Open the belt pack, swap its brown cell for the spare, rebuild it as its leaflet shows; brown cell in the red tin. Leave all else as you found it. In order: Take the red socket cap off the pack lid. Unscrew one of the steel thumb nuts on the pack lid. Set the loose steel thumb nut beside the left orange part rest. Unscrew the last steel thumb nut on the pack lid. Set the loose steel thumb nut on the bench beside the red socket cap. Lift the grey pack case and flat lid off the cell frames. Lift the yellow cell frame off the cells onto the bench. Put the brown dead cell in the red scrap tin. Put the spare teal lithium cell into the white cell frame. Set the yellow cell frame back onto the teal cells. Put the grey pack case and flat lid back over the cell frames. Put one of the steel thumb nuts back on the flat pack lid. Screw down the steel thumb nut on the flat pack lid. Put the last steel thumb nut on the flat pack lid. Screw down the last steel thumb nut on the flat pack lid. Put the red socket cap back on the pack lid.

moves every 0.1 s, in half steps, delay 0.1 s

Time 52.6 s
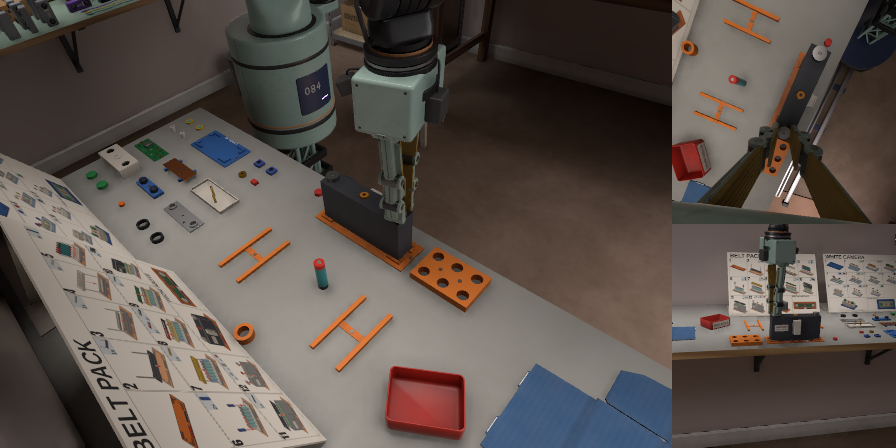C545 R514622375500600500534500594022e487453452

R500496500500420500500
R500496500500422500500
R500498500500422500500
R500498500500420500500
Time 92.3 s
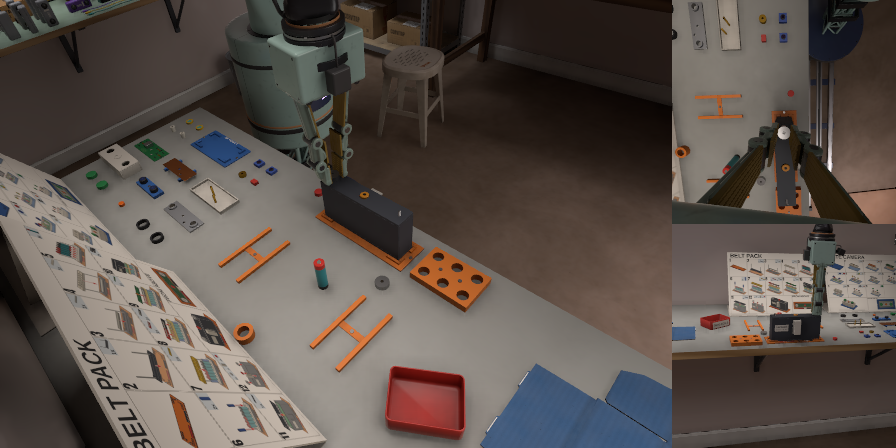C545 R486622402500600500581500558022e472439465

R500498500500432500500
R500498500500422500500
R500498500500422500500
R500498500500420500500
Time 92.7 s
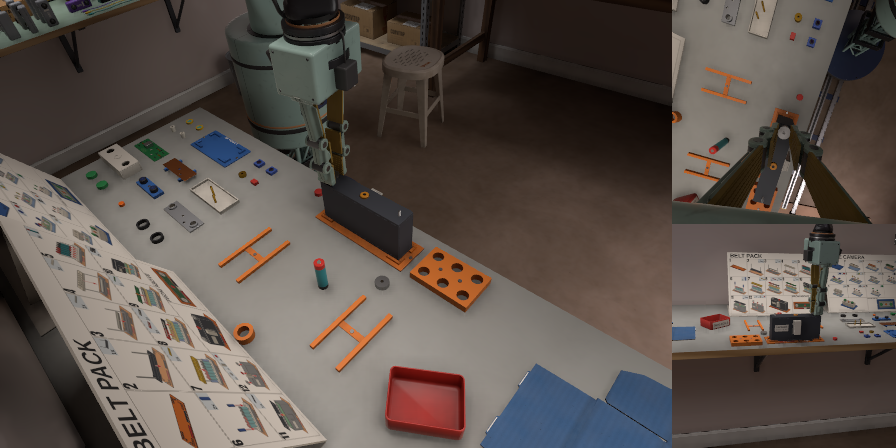C545 R486622402500600500545500590022e472439465

R500498500500420500500
R500498500502420500500
R500498500500420500500
R500500500500422500500
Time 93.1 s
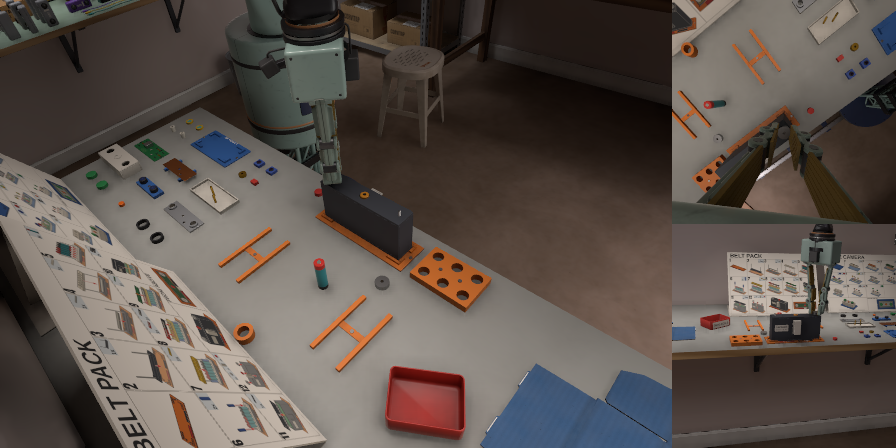C545 R486622402500600500484500599022e472439465

R500498500500422500500
R500498500500420500500
R500500500500420500500
R500500500500422500500
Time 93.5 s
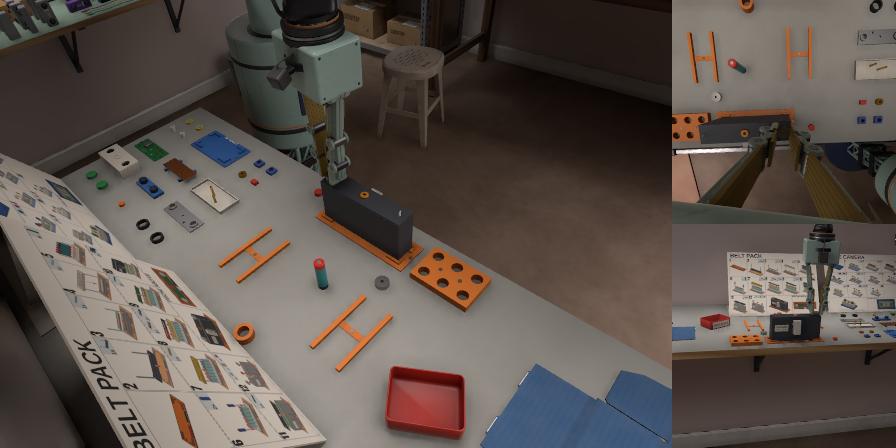C545 R486622402500600500430500571022e472439465

R500500500500422500500
R500500500500420500500
R500500500500420500500
R500500500500422500500
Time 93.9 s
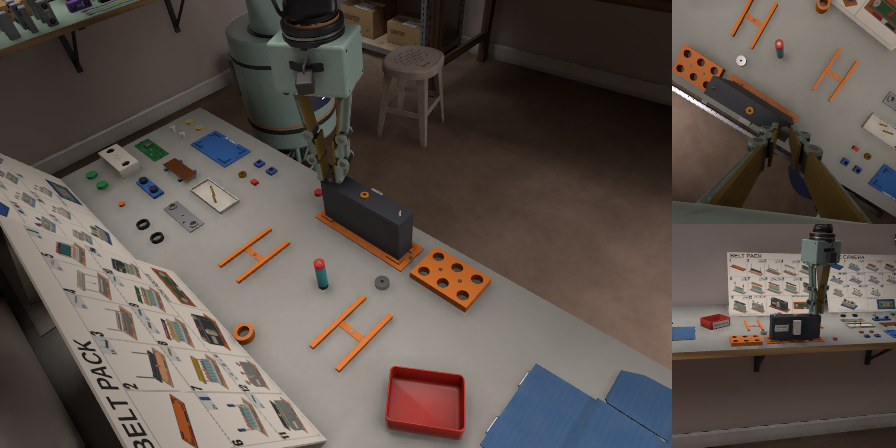C545 R486622402500600500402500518022e472439465

R500500500500422500500
R500500500500420500500
R500500500500420500500
R500500500500422500500
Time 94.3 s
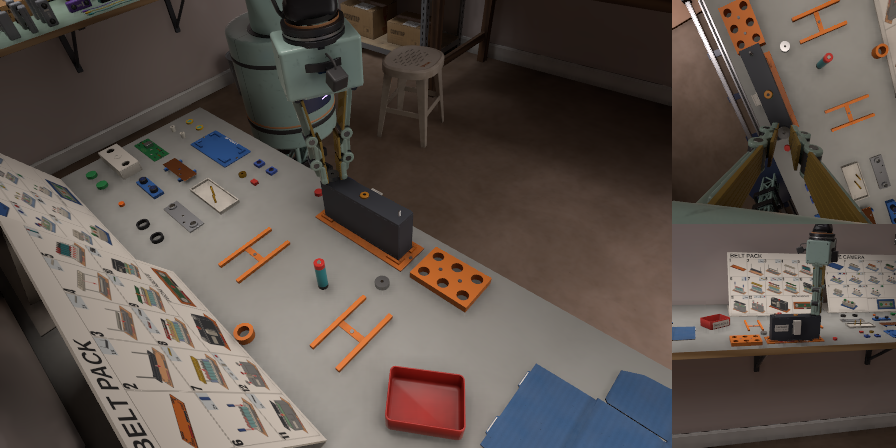C545 R486622402500600500409500458022e472439465

R500500500500422500500
R500500500500420500500
R500500500500420500500
R500500500500422500500
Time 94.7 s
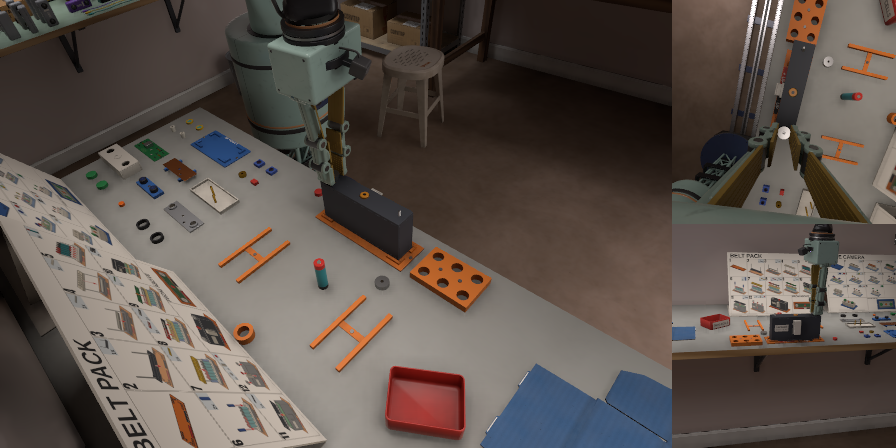C545 R486622402500600500450500413022e472439465

R500500500500422500500
R500500500500420500500
R500500500500420500500
R500500500500420500500
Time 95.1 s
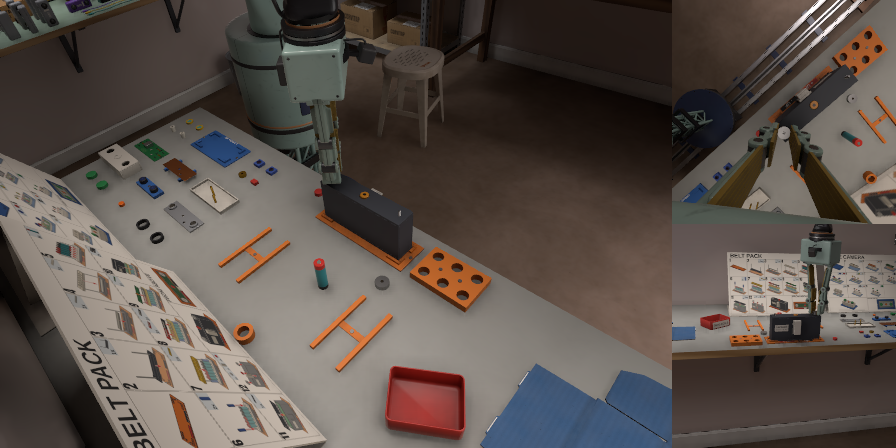C545 R486622402500600500509500400022e472439465

R500500500500422500500
R500500500500422500500
R500500500500420500500
R500500500500420500500
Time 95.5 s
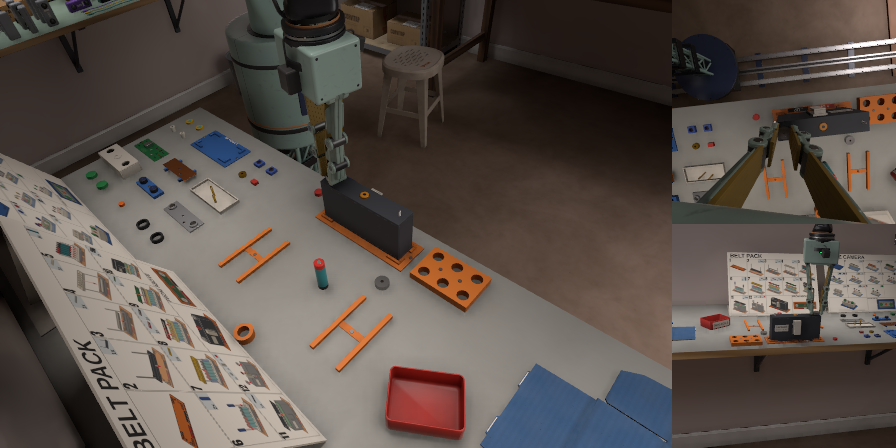C545 R486622402500600500558500419022e472439465

R500500500500422500500
R500500500500424500500
R500500500500440500500
R500500500500462500510
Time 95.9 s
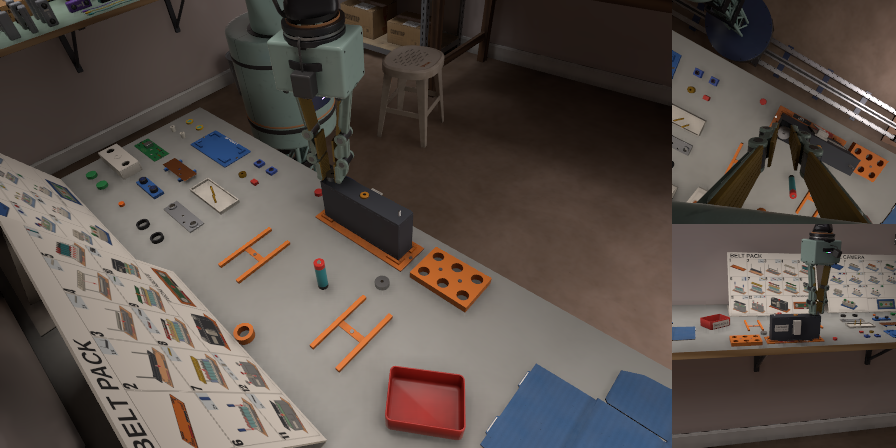C545 R486622402500600500596500472022e472439465

R500500500500482500509
hold
hold
R500500500500504500500
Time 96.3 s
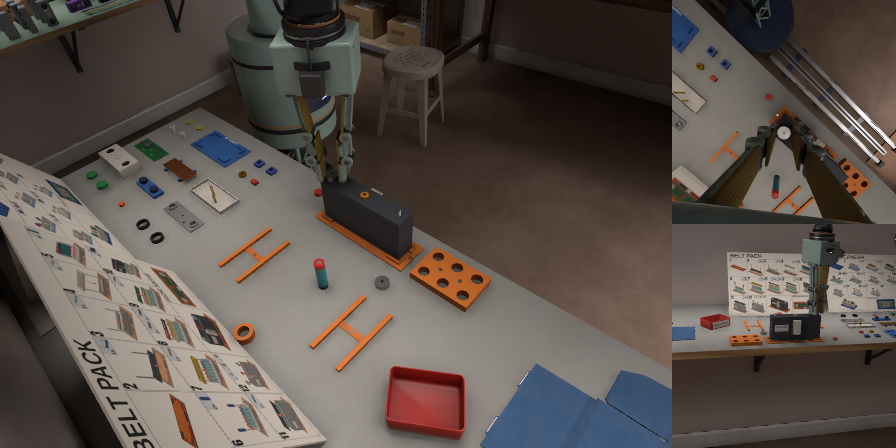C545 R486622402500600500599500484031e472439465

R500500500500532500500
R500500500500564500500
R500500500500578500500
R500500500500580500500
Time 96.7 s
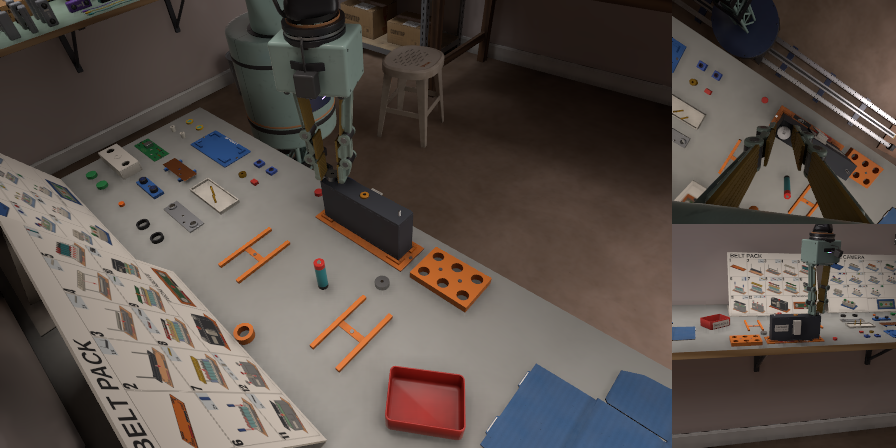C545 R486622402500600500589500454031e472439465

R500500500500578500500
R500500500500578500500
R500500500500580500500
R500500500500580500500
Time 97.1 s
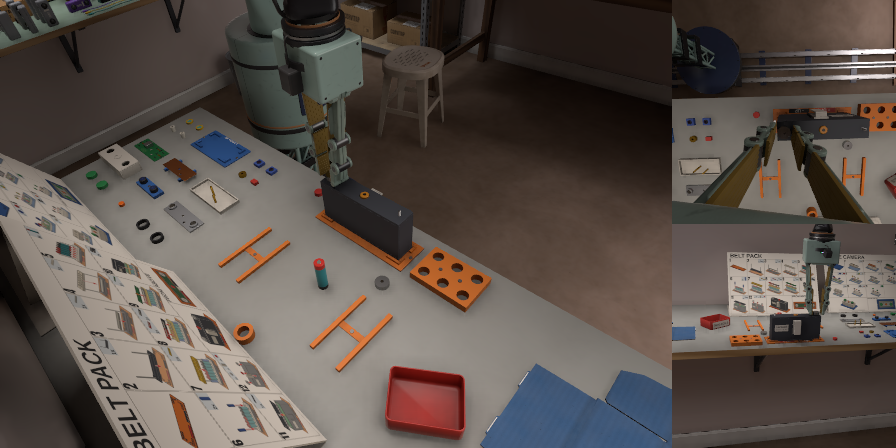C545 R486622402500600500546500411031e472439465

R500500500500578500500
R500500500500578500500
R500500500500580500500
R500500500500580500500
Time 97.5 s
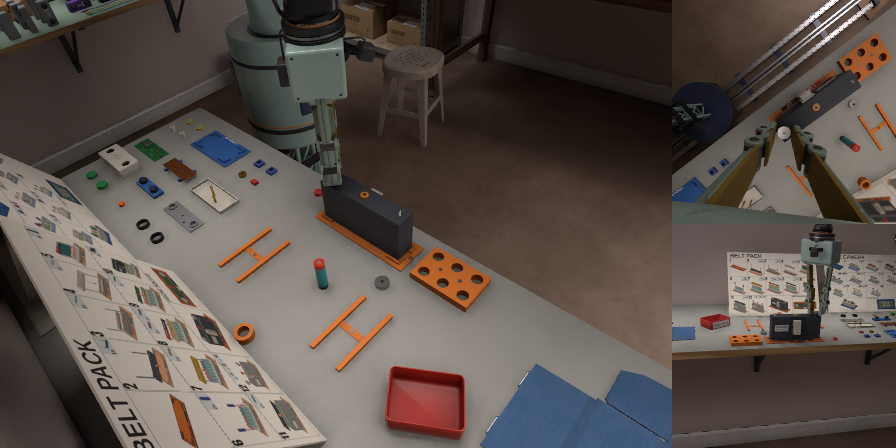C545 R486622402500600500494500400031e472439465

R500500500500578500500
R500500500500578500500
R500500500500578500500
R500500500500580500500
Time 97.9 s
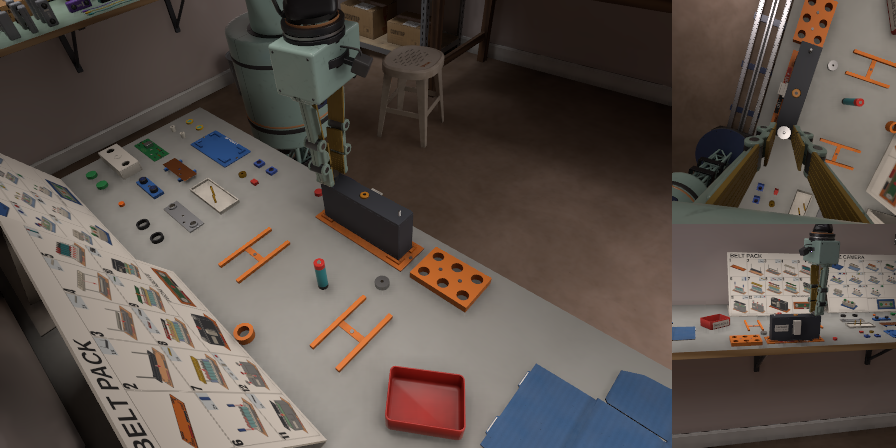C545 R486622402500600500432500427031e472439465

R500500500500580500500
R500500500500578500500
R500500500500578500500
R500500500500580500500
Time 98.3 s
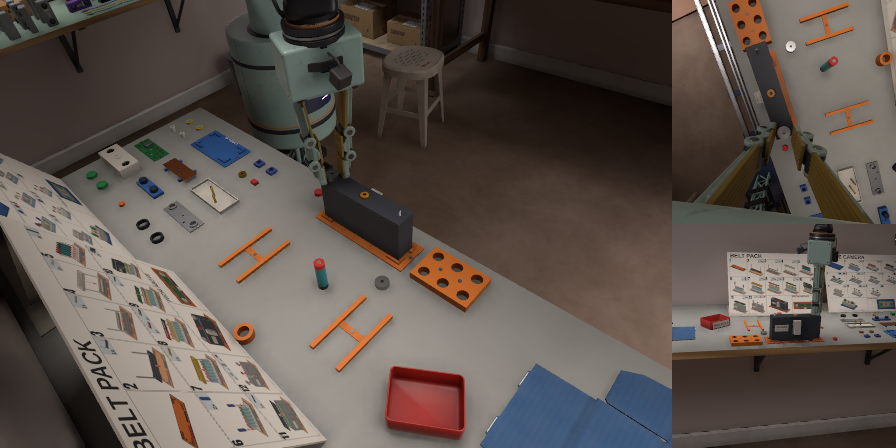C545 R486622402500600500402500480031e472439465

R500500500500580500500
R500500500500578500500
R500500500500578500500
R500500500500580500500
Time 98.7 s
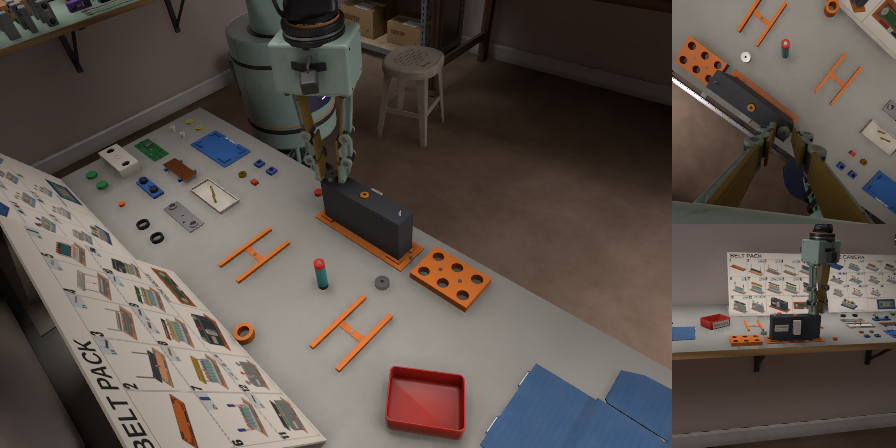C545 R486622402500600500406500533031e472439465

R500500500500578500500
R500500500500578500500
R500500500500580500500
R500500500500580500500
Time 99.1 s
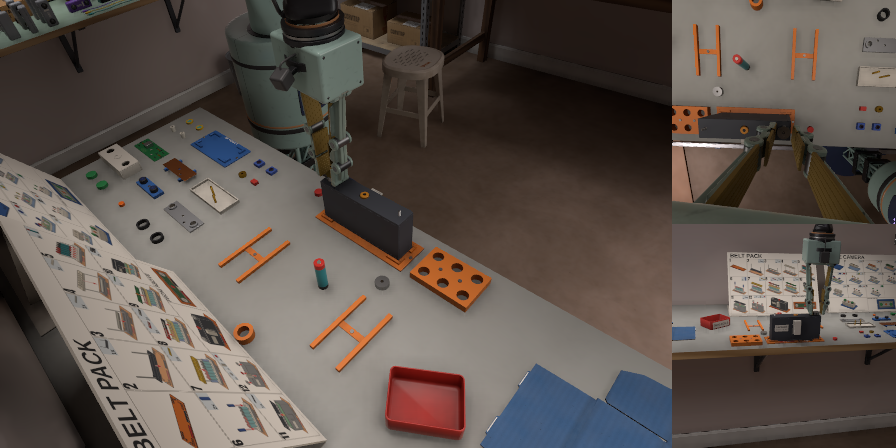C545 R486622402500600500442500581031e472439465

R500500500500578500500
R500500500500578500500
R500500500500578500500
R500500500500578500500
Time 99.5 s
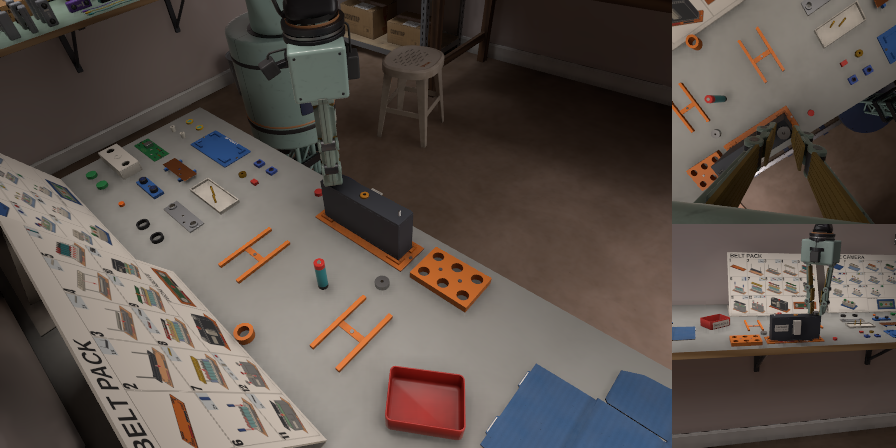C545 R486622402500600500507500600031e472439465

R500500500500580500500
R500500500500580500500
R500500500500578500500
R502500500500560500500
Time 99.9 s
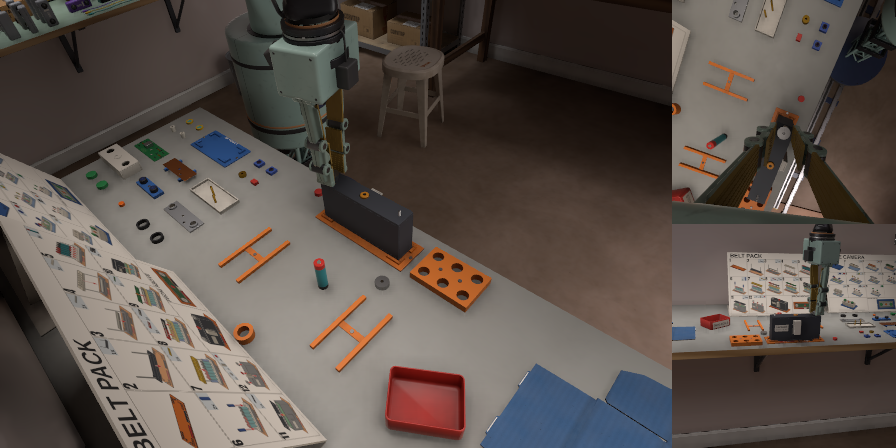C545 R486622402500600500563500577031e472439465

R502500500500538500500
R500500500500520500500
hold
hold
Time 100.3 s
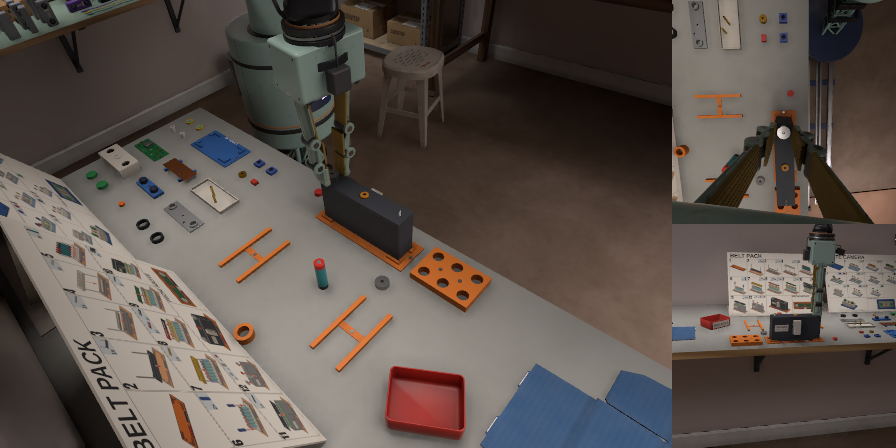C545 R486622402500600500582500558031e472439465

R500500500500498500486
hold
R500498500
hold
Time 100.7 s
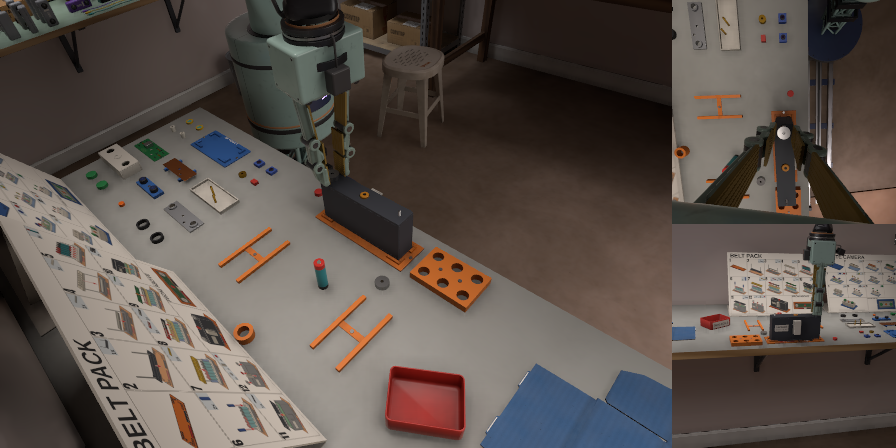C545 R486622402500600500581500558031e472439465

hold
hold
R500498500500500500493
R500498500500500500504
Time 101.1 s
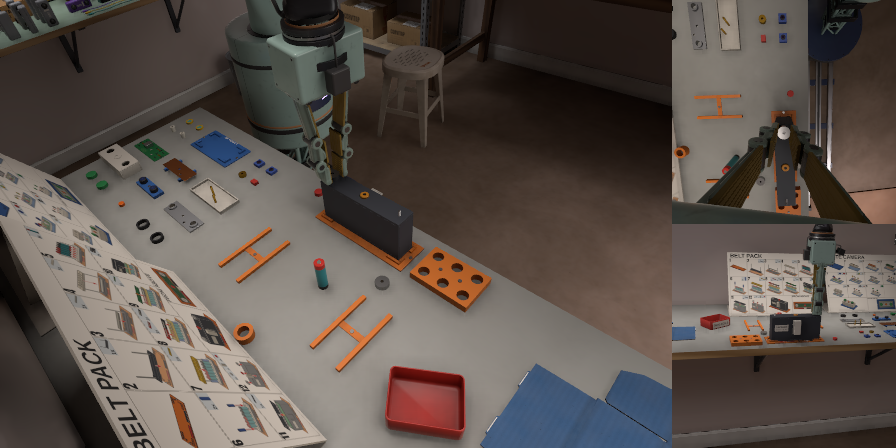C545 R486622402500600500581500559022e472439465

hold
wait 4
R500498500500466500500
R500498500500432500500
R500498500500422500500
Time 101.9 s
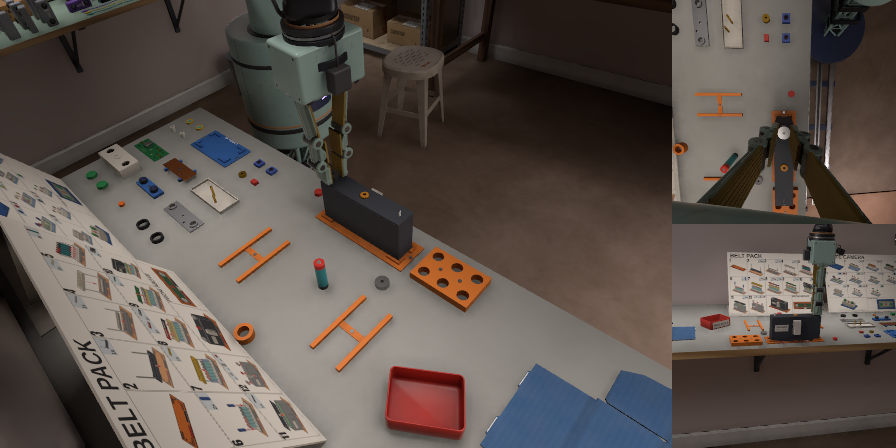C545 R486622402500600500574500567022e472439465

R500498500500422500500
R500498500500420500500
R500498500500420500500
R500498500500422500500
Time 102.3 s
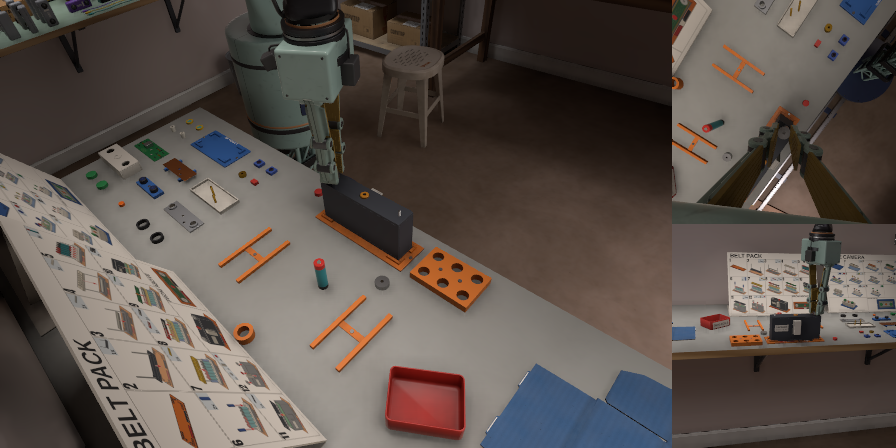C545 R486622402500600500522500597022e472439465

R500498500500422500500
R500498500500420500500
R500498500500420500500
R500498500500420500500
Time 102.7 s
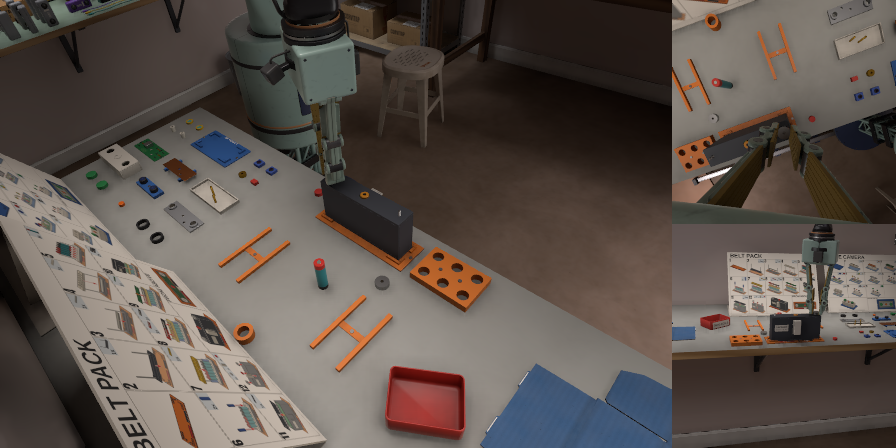C545 R486622402500600500455500589022e472439465

R500498500500422500500
R500498500500422500500
R500498500500420500500
R500498500500420500500
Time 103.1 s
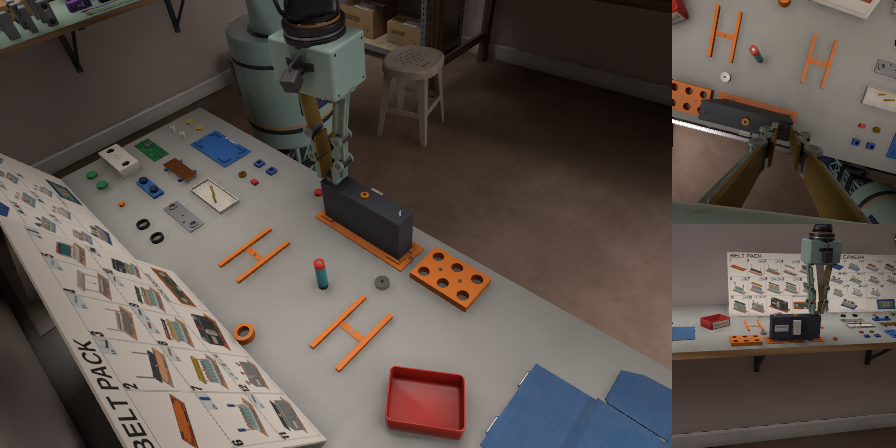C545 R486622402500600500416500554022e472439465

R500498500500422500500
R500498500500422500500
R500500500500420500500
R500500500500420500500
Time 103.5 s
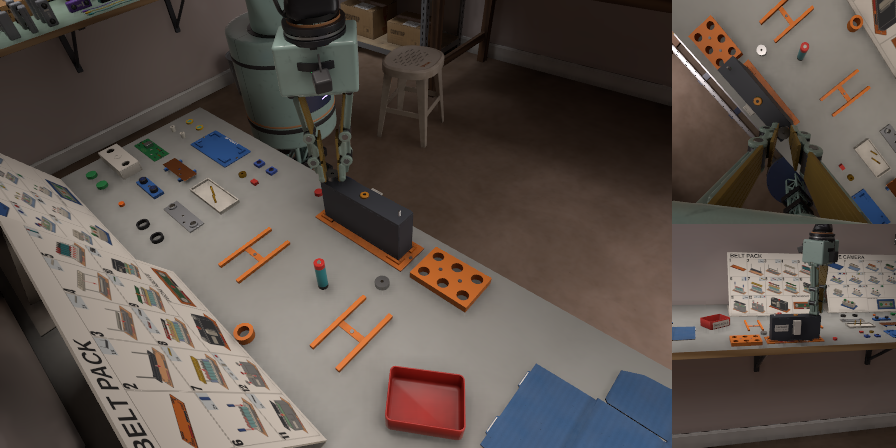C545 R486622402500600500400500496022e472439465

R500500500500422500500
R500500500500422500500
R500500500500420500500
R500500500502420500500
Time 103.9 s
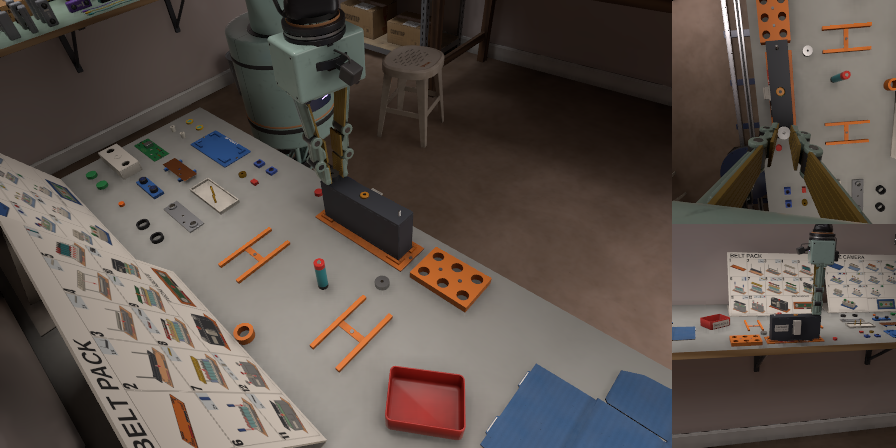C545 R486622402500600500426500433022e472439465

R500500500502422500500
R500500500500422500500
R500500500500420500500
R500500500500420500500
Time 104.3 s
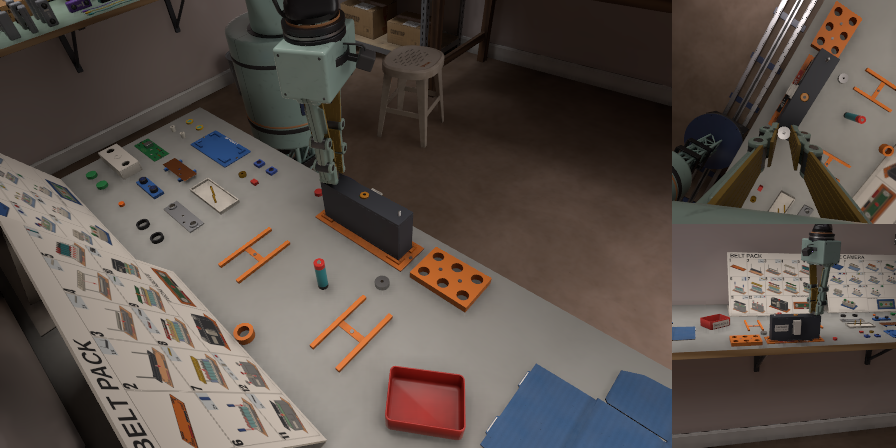C545 R486622402500600500471500404022e472439465

R500500500500420500500
R500500500500422500500
R500500500500422500500
R500500500500420500500
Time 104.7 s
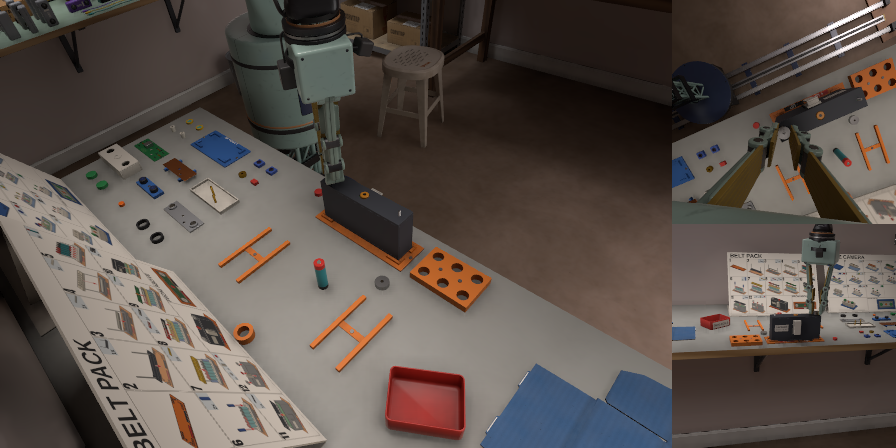C545 R486622402500600500531500405022e472439465

R500500500500420500500
R500500498500422500500
R500500500500422500500
R500500500500424500500
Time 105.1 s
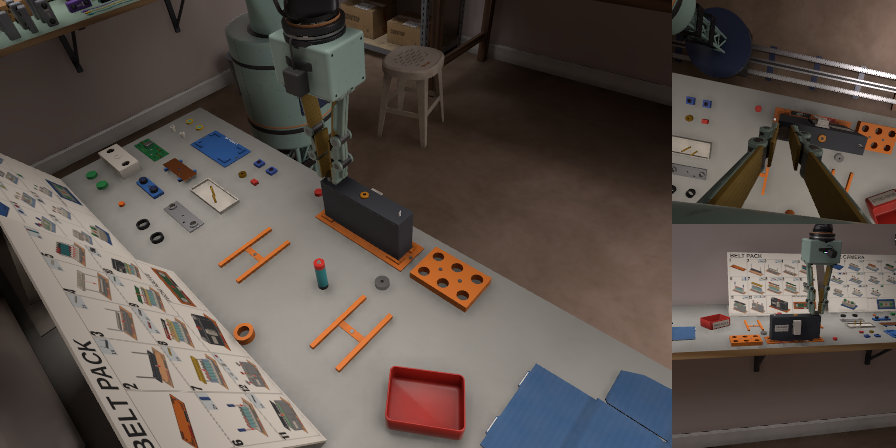C545 R486622402500600500585500447022e472439465

R500500500500442500500
R500500500500462500500
R500494500500482500500
R500490500
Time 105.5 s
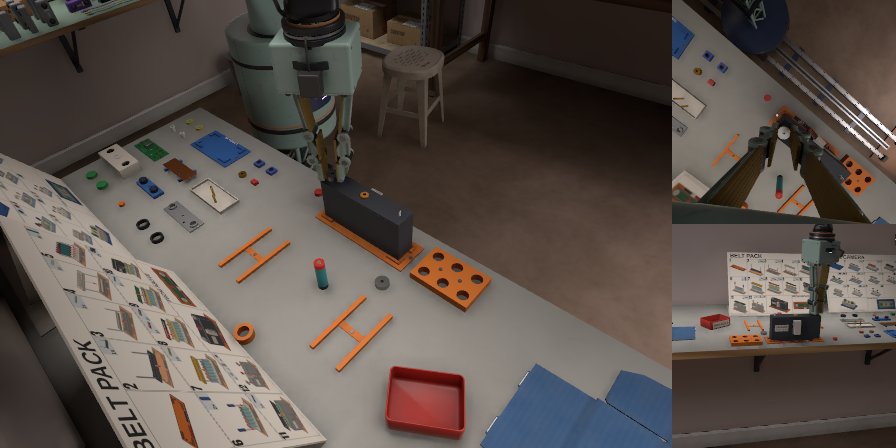C545 R486622402500600500599500483022e472438466

R500492500
hold
hold
hold
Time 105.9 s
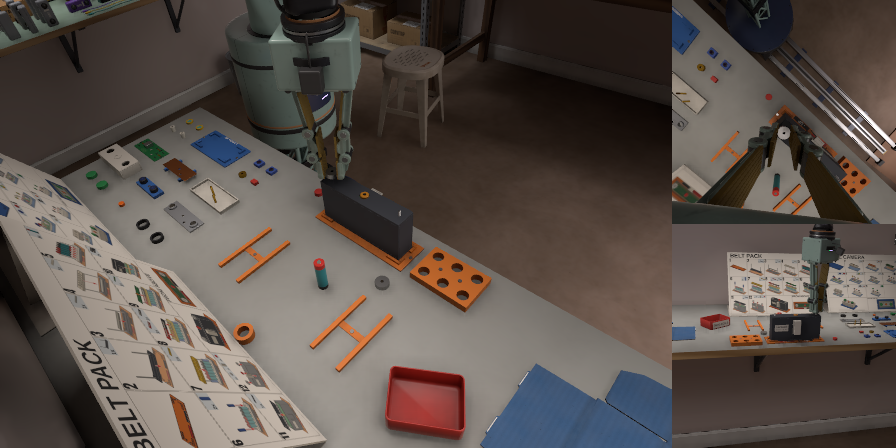C545 R486621402500600500599500483022e472438466

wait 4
R500502500
hold
hold
hold
R500484500
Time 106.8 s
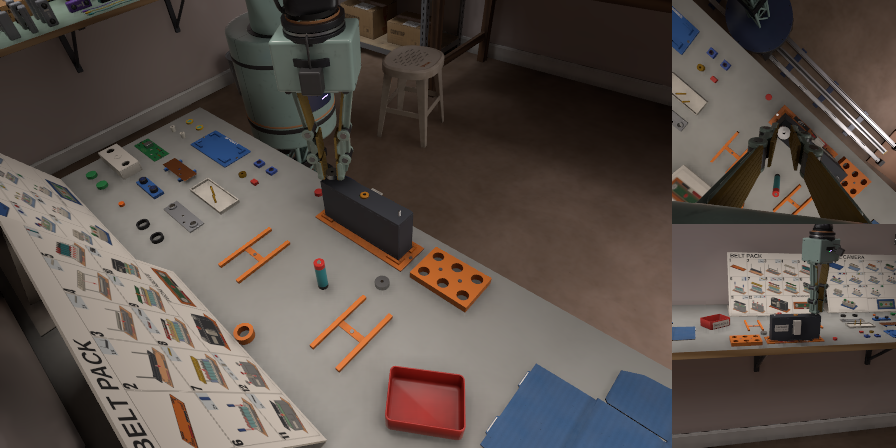C545 R486621402500600500599500483022e472438466

R498470500500504500500
R487466506502530500500
R473476507502556500500
R455492513500568500500
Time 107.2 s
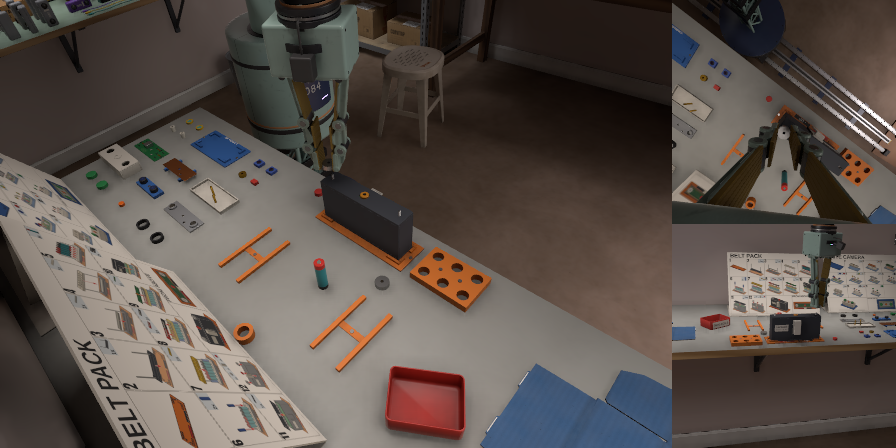C545 R484615402500600500595500468022e470435470

R442510519500572500500
R436532519500570500500
R438548519500570502500
R451570514500570504500
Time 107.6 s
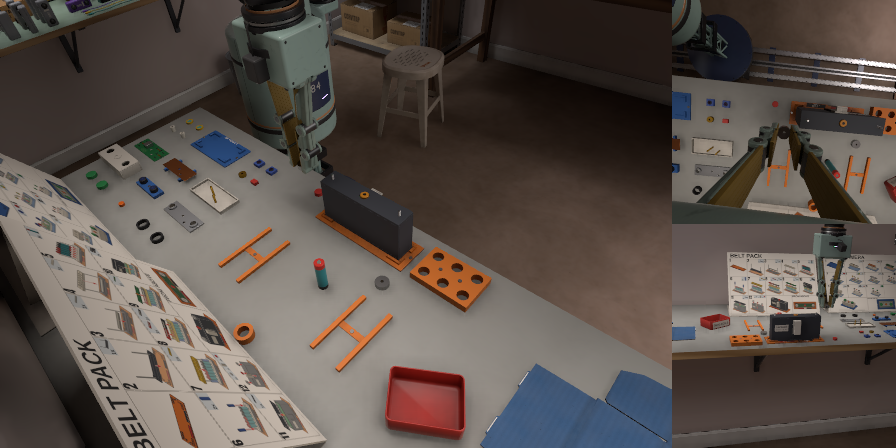C545 R472619406501600500564499423022e463434470

R469586510500564504500
R485590506500538502500
R496580502
R500562500498500502500
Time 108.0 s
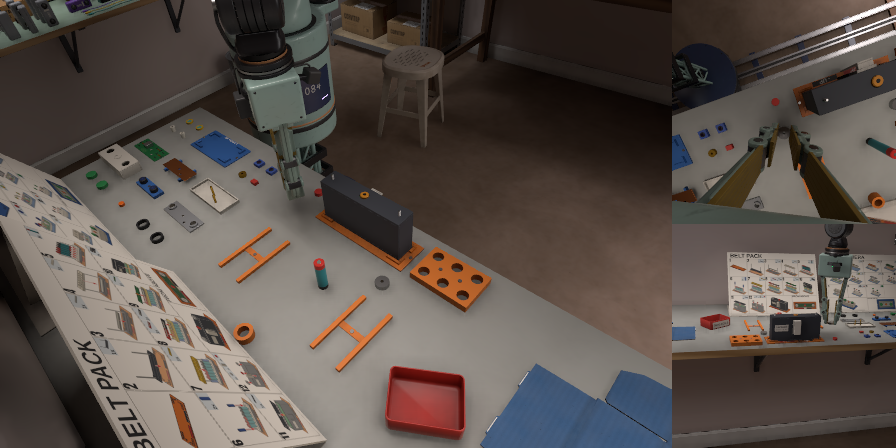C545 R466639408501600501531500405022e461446454

R502546500
R502528500
R500516500500500500512
hold
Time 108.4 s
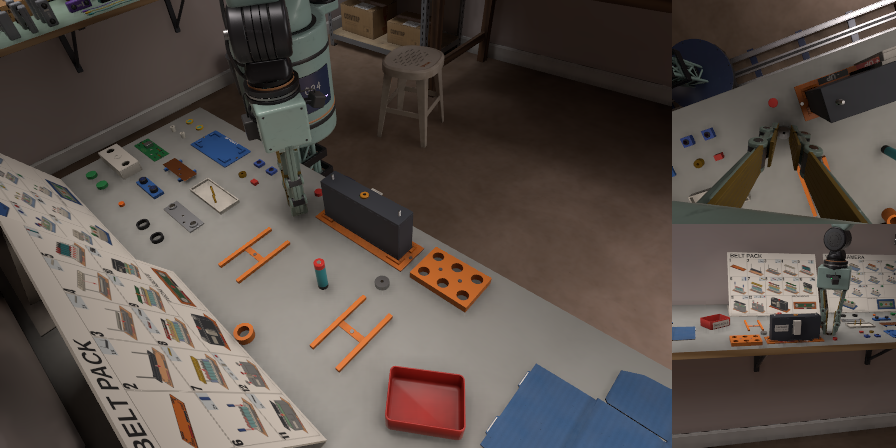C545 R466647408500600500531500405022e462451449

hold
hold
hold
hold
R500478500
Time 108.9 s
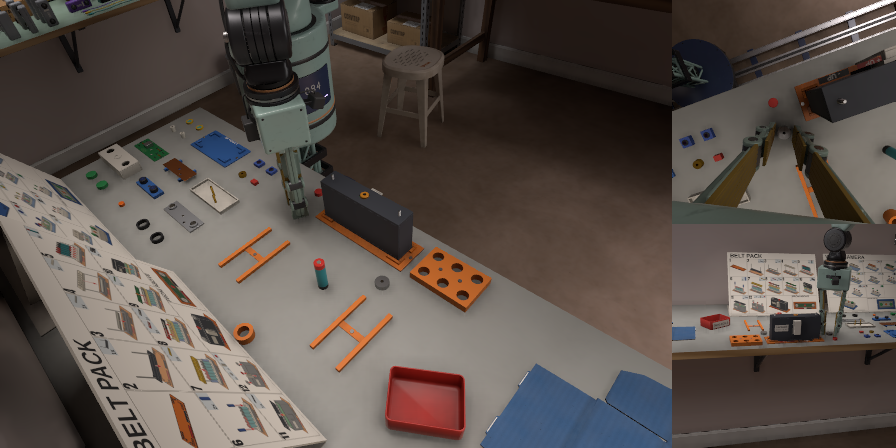C545 R466647408500600500531500405034e462451448

R500450500
R500426502
R502418498500502500520
R511410493500520500500
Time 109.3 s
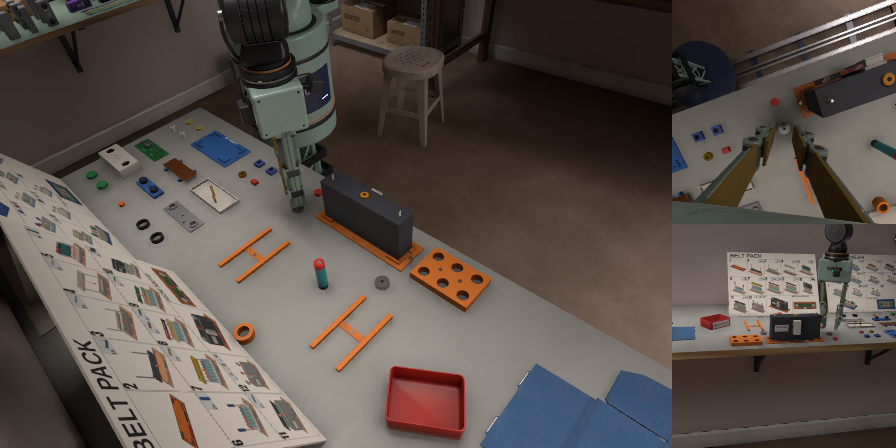C545 R466637408500600500531500405034e461445456

R525406487502540500500
R545418475502552500500
R562436463502554500500
R577456455502554500500
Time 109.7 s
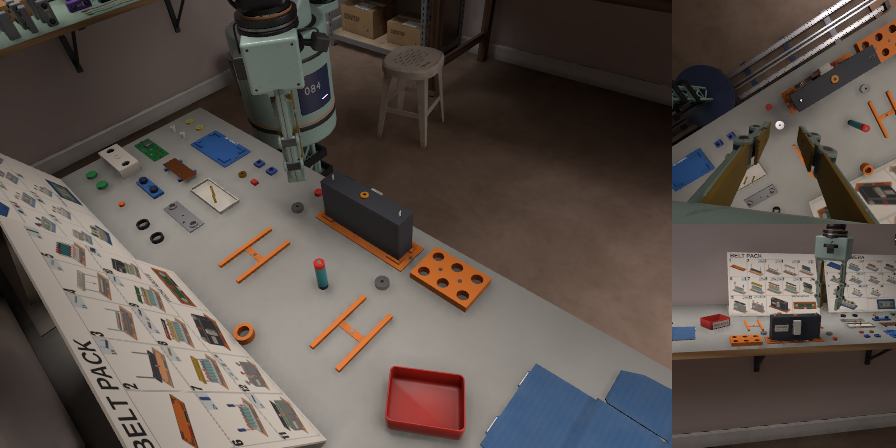C545 R473616404500600499501499400054e465434471

R585472450500554500500
R591488447500556498500
R589502450500560498500
R570518458500562498500
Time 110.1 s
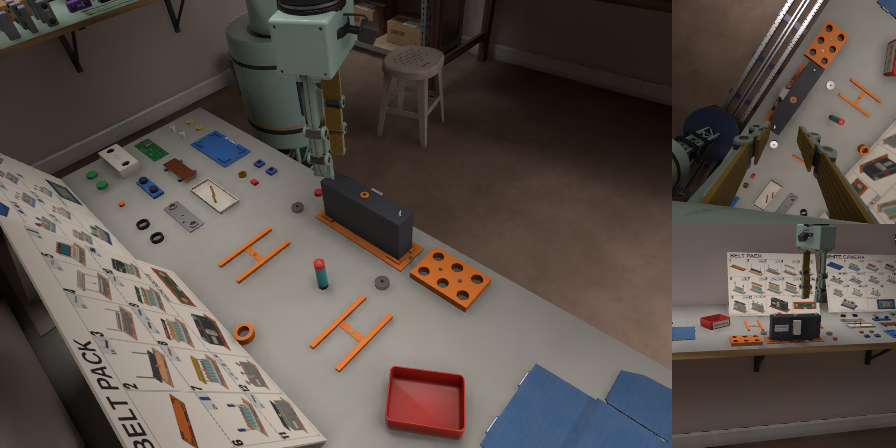C545 R489610395499600500465500406054e472436469

R551526470498560496500
R524524483498538496500
R508518497
hold
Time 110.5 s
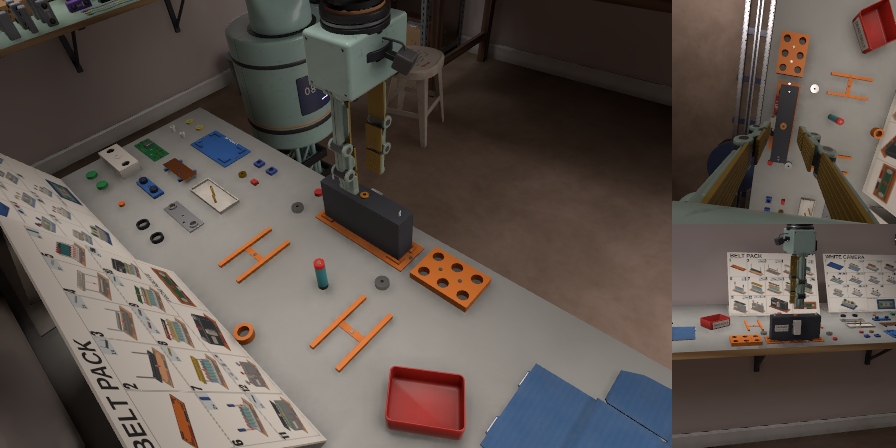C545 R500614388498600501431500428054e479442463

hold
R500500500498500498500
hold
hold
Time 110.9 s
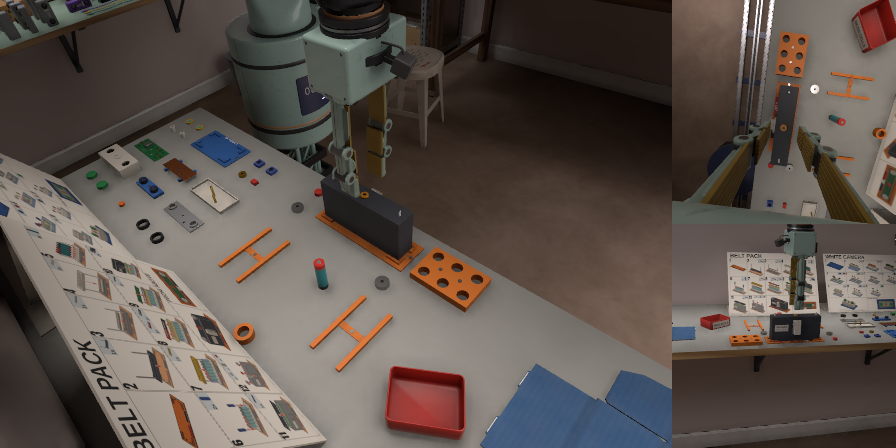C545 R500616388500600500430500428054e479442463

hold
R500520500
R500540500
R500548500
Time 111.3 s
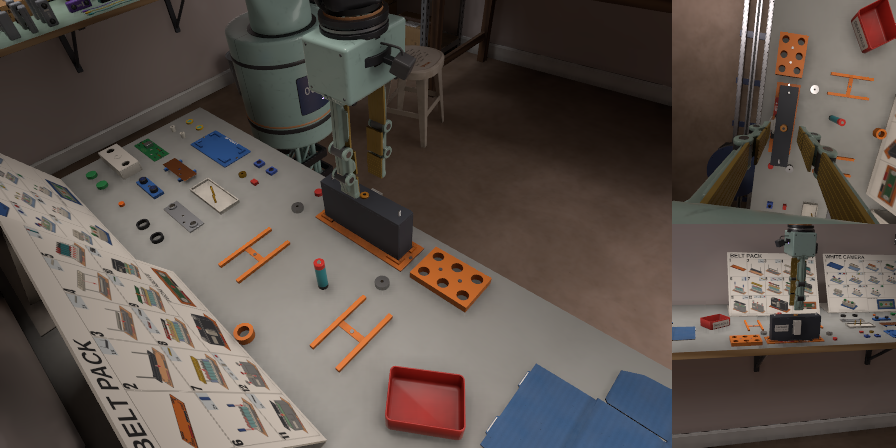C545 R500617388500600500430500428054e479443462

R498540502
R500522500
R500508500
hold
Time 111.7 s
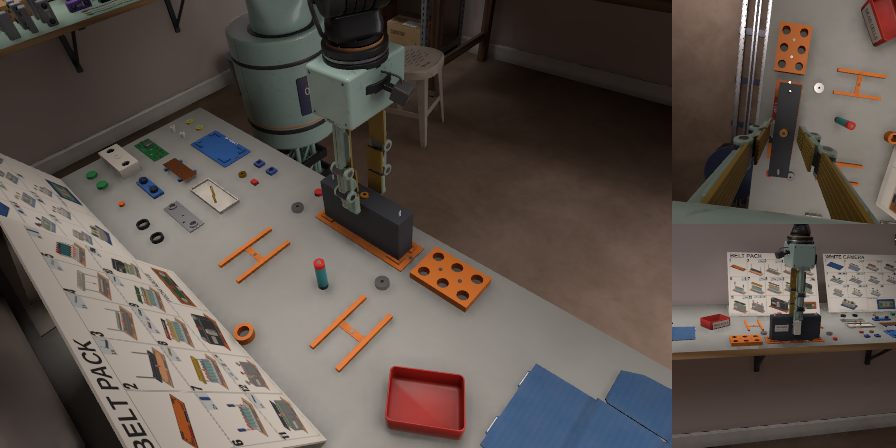C545 R500626388500600500430500428054e480447457

R500500500500500500480
hold
hold
hold
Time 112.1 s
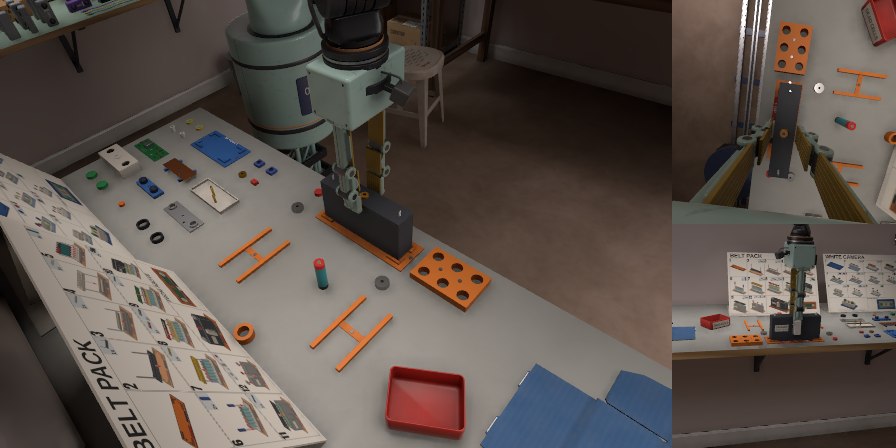C545 R500626388500600500430500428039e480447457

hold
R500500500500500500493
R500500500500500500504
hold
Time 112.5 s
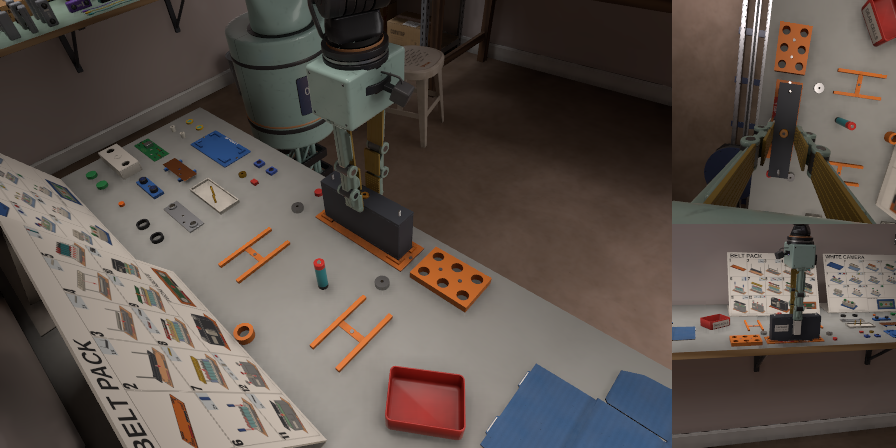C545 R500626388500600500430500428039e480447457

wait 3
R500474500
R500450500
R500436500
R500436498
